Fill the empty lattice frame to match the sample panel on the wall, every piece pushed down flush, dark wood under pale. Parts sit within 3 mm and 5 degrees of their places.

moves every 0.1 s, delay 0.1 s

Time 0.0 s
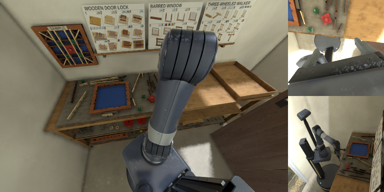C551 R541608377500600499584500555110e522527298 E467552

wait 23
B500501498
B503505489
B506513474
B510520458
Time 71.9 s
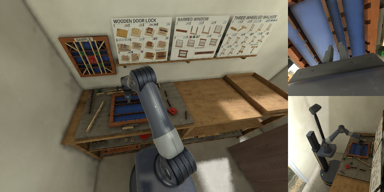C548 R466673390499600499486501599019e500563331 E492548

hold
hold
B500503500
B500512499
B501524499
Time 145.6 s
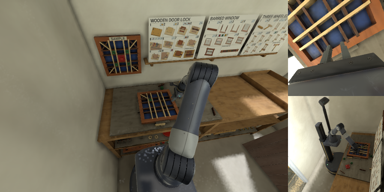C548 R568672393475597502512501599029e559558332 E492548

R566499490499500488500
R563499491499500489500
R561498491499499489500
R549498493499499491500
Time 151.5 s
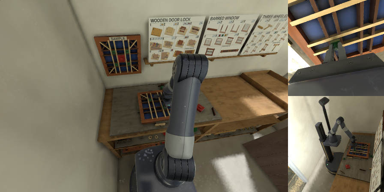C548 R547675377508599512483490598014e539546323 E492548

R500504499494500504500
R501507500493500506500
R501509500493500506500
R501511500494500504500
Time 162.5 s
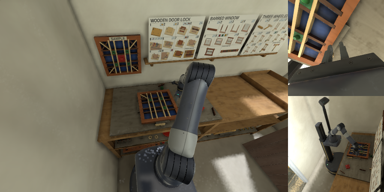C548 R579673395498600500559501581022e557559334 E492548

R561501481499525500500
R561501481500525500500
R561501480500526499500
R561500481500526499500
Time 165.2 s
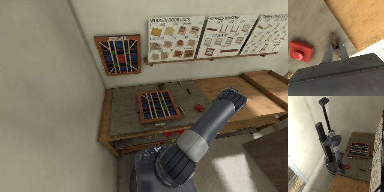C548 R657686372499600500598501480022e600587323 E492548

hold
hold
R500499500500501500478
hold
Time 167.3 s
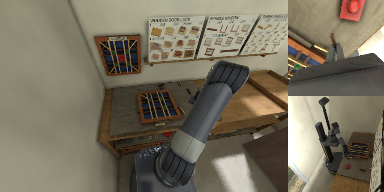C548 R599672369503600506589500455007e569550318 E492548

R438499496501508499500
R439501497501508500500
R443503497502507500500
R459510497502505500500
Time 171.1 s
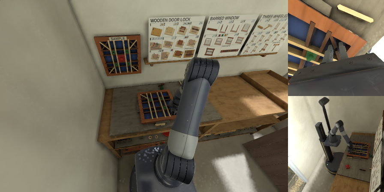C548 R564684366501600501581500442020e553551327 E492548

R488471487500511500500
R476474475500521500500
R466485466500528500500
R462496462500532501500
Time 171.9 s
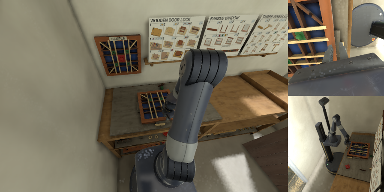C548 R543673345501600500530500405020e539536309 E492548

R491500490499509500500
R497500496499503500500
hold
hold
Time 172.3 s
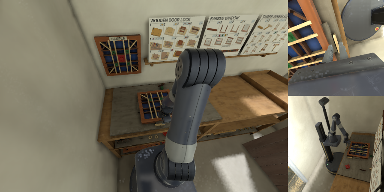C548 R538673339501600500514500401020e536535307 E492548

R501512501
R501525501
R501527501
R501521500
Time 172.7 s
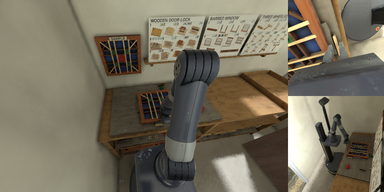C548 R538678339501600499514499401020e536538313 E492548

R501511499
R500503499
hold
hold
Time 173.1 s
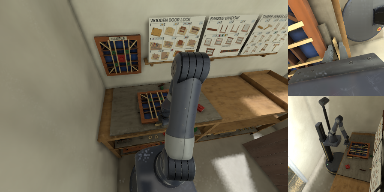C548 R538684339501600500514499401020e537542319 E492548

R500500499500500500480
hold
hold
hold
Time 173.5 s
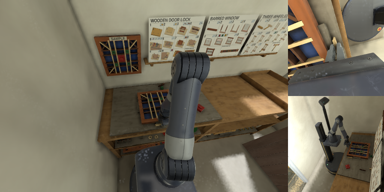C548 R538684339501600500514500401008e537542319 E492548

R501500500
hold
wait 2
R500486500
R502473501500501500500
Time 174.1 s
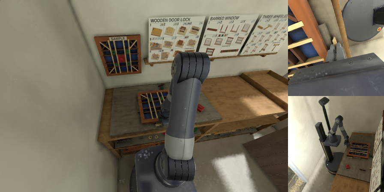C548 R538684339501600500514499401007e537542319 E492548

R512467508501508499500
R524470520503517498500
R536482530504526496500
R545494536504532494500
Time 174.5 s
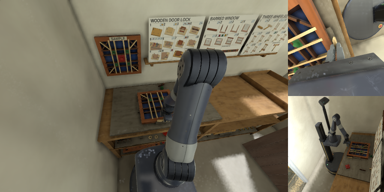C548 R543671344502600502501502400007e539535308 E492548

R548500539504534493500
R546502536504532493500
R533509525503523495500
R519516514502514497500
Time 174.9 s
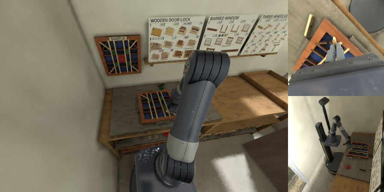C548 R562670360513599503455509411007e545540314 E492548

R508512506501506498500
R502504502
hold
hold
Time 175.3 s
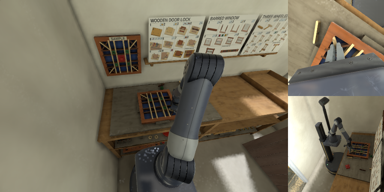C548 R567675364516599503445512418007e547544319 E492548

R500503499
R500506499
R499506500
R498504501500501500500
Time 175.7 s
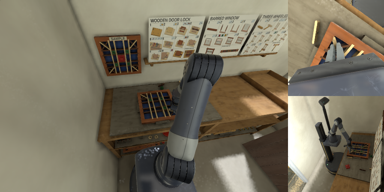C548 R567676364516599503445512417007e548544320 E492548

R497502500500503500500
R498501498499505500500
R499501499497502502500
R500501501495498505500
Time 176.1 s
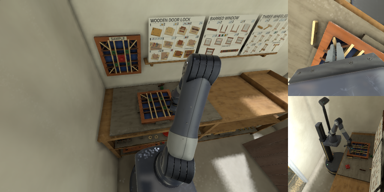C548 R566677364516599502441511420007e547545322 E492548

R501504501495498507500
R502507500497500507500
R501506499499501505500
R501503499
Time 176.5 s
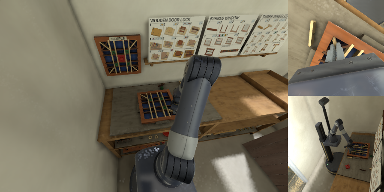C548 R566679364508600496442501419007e551548324 E492548

R502502498501500501500
R503502497
hold
R502502498501500501500
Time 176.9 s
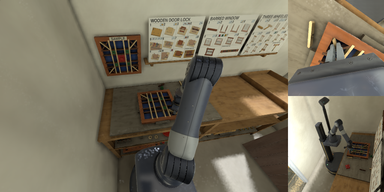C548 R567680364505600497441500419007e552548324 E492548

R501503498502500502500
R501504499502500502500
hold
hold
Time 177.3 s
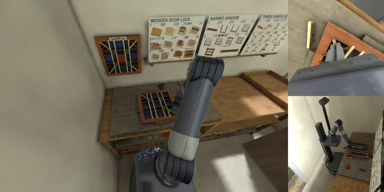C548 R567681364502600499441501419007e553548324 E492548

R501500499500500500500
hold
hold
R500504500500500500500
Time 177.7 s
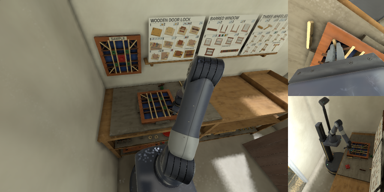C548 R567681364502600499441500419007e554548324 E492548

R499507500
R499505500
hold
hold
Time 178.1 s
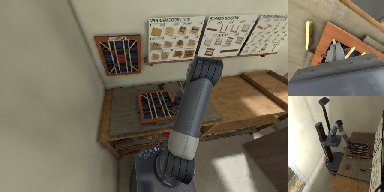C548 R567683364502600499441500419007e554549325 E492548

R500503500500500501510
R500503500500500501506
hold
hold
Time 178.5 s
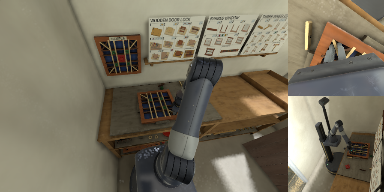C548 R567684364501600499441499419013e554550325 E492548

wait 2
R500498499
R500494499
R502481500
R508470502500501500500
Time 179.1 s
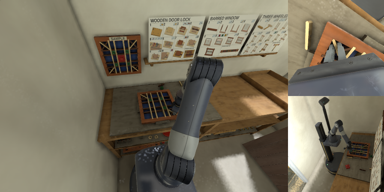C548 R567683364501600499441500419013e554549325 E492548

R529473507500504500500
R551483512500507500500
R562492515500508500500
R564496515500508500500
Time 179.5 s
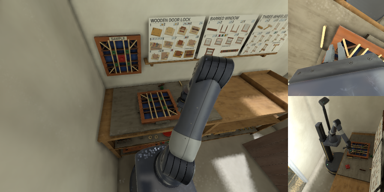C548 R579672367501600499437500422013e558546320 E492548

R564498516500508500500
R565498516500508499500
R563499516500507499500
R560499514500507500500
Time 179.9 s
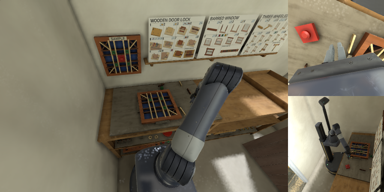C548 R607671374500600499428499431013e572555322 E492548

R548499511501506500500
R533499508501504499500
R517499504500502499500
R505499501500501499500
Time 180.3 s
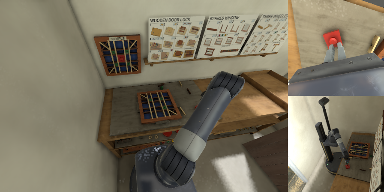C548 R628671380500600499422499437013e583566325 E492548

hold
hold
hold
hold
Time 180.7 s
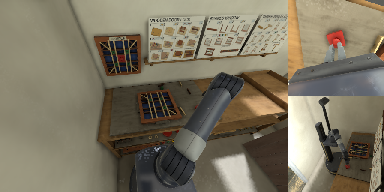C548 R629671380500600499422500438013e583567325 E492548

hold
R498499499
hold
hold
hold
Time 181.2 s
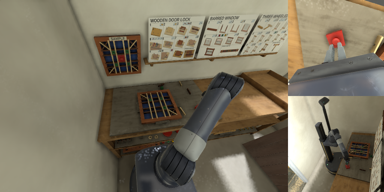C548 R629671380501600499422500438013e583566325 E492548

R500512499500500500529
R500525499499500501500
R500527499
R500520499
R499511499
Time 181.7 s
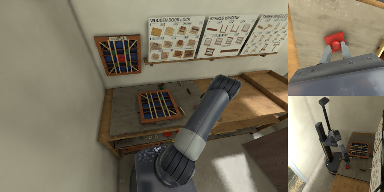C548 R629679380500600498422498438036e585571327 E492548

hold
hold
hold
R499500499501500500460
R499500499500500500460
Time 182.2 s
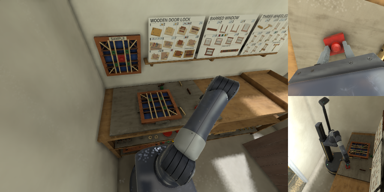C548 R629682380500600498422498438042e586573328 E492548

R500499499500500500462
hold
hold
hold
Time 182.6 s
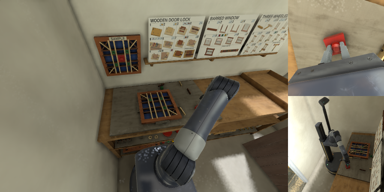C548 R629682380500600498422499438026e586573328 E492548

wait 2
R499484500
R496470500500499499500
R482465501500494499500
R464471502500489499500
R449482504500485499500
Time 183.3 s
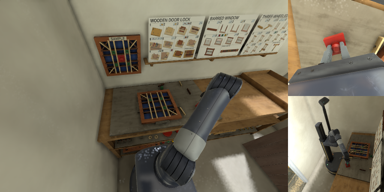C548 R626673380500600498424499435026e582566326 E492548

R439493505500481499500
R435498506500480499500
R435499506500480499500
R434499506500480499500
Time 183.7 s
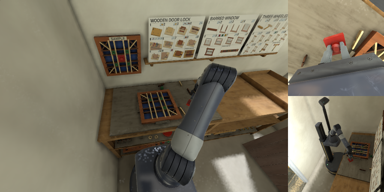C548 R601668383503600499444501417026e568555325 E492548

R436499506501480499500
R435499506501480499500
R435499506501480499500
R435499506501480499500
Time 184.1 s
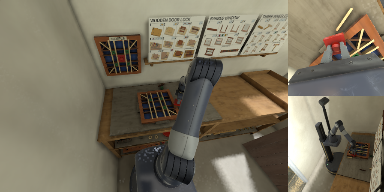C548 R573668385505600501472503404026e552550326 E492548

R436499506501480500500
R436500506501480500500
R440502506501482500500
R458510504501487500500
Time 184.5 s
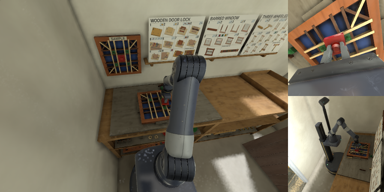C548 R544668388506600504502504400026e538548326 E492548

R475517502501492500500
R490512500
R498503500500499500500
hold
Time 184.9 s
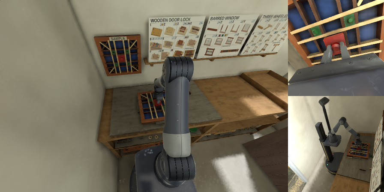C548 R532673389506600506516505401026e532550329 E492548

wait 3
R501500499
R502500499
hold
hold
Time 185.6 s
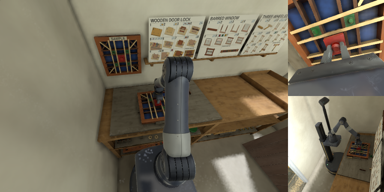C548 R532673389506600506516505401026e532551329 E492548

hold
R500502499500500501500
R500505499
R500505498
R499502496499500500500
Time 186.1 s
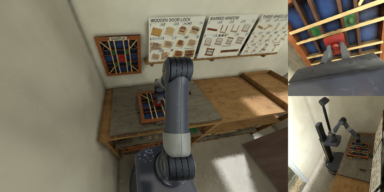C548 R532675389505600506516505401026e532551330 E492548

R499501497498500501500
R499503499497500502500
R500507499496500503500
R500510499496500503500
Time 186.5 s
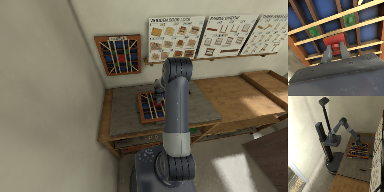C548 R532676389504600503516503401026e532552331 E492548

R500512499497500502500
R500512499498500501500
R500508499499500501500
hold
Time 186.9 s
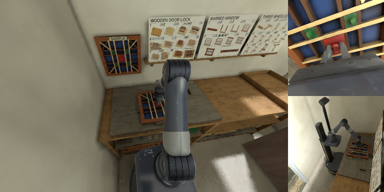C548 R532681389501600499516499401026e533556335 E492548

hold
R500501499500500500510
hold
R500499499
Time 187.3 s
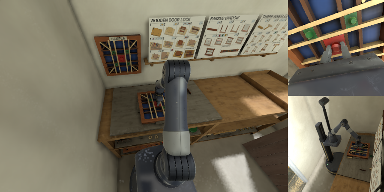C548 R532681389501600499516499401034e533556335 E492548

R500496499
R500489499
R500482499
R501479499
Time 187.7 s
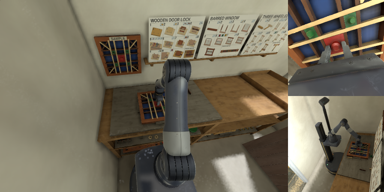C548 R532678389501600499516499401036e533555334 E492548

R501482499
R500489500
hold
hold
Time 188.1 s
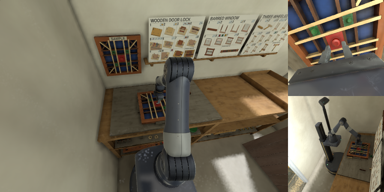C548 R532672389501600499516499401036e533552331 E492548

R501500499
hold
B500493500
B500481500
B500467501
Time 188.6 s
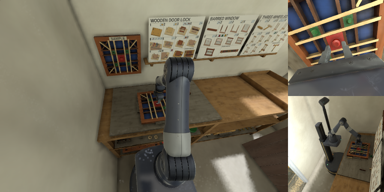C548 R532672389501600499516499401036e533552331 E492548

B500455501
B500447501
B500442501
B500439502
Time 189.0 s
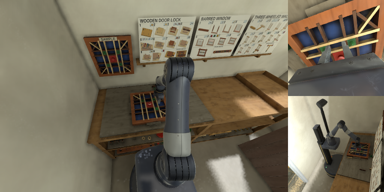C548 R532672389501600499516499401036e530552330 E492548

B500439502
B500443501
B500450501
B500461501
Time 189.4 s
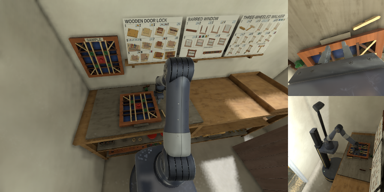C548 R532672389501600499516499401036e530552330 E492548

B500474500
B500487500
hold
hold
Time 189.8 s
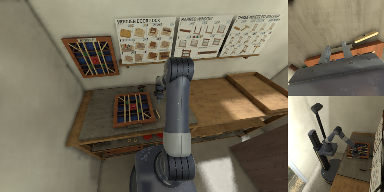C548 R532672389501600499516499401036e533552331 E492548

hold
hold
hold
hold
R508500507500491500484
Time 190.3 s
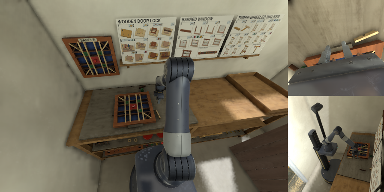C548 R532672389501600499516499401036e533552331 E492548

R517500516500480500500
R525501525500470500500
R530502531501463500500
R533502533501459500500
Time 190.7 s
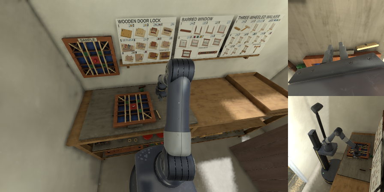C548 R538673396501600499542499409020e536555334 E492548

R533502533500459500500
R533502533500458500500
R534502533501458500500
R532501532501460500500
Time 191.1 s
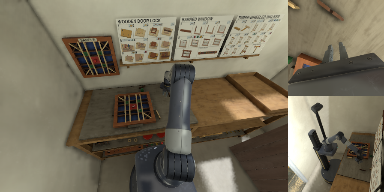C548 R552674411500600499587499451020e544566342 E492548

R529501529500463500500
R523501523500470500500
R517501516501479500500
R508500507501489500500
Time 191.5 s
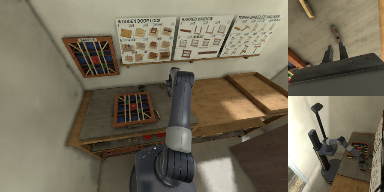C548 R565675424500600499600500503020e551579348 E492548

hold
R500499500
hold
hold
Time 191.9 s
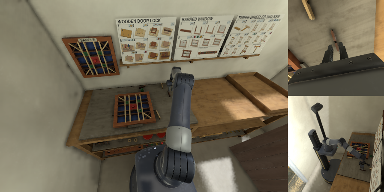C548 R567675426499600500599501512020e552582349 E492548

hold
hold
hold
R499499499
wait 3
R499512499
